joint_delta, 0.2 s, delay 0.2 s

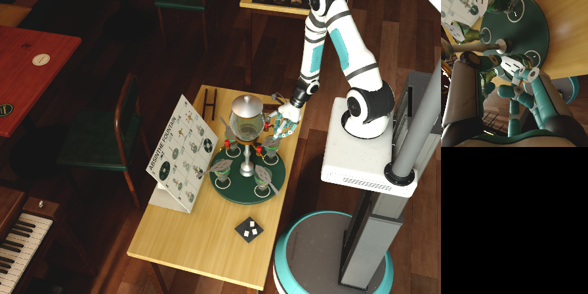R joints 50 49 131 83 32 37, 363 -159 183, 36 38 -85, -90 -8 -42, 38, tips 0 -49 147, 14 -6 147, -10 -15 113, -8 12 147, -47 -15 147. Torso joints 893. Base. Camera 204 1054 1609, 21 -59 -78, -96 -27 -5

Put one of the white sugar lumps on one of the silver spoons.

R452520494584502466485i494504497m500500500r505496497l500500500
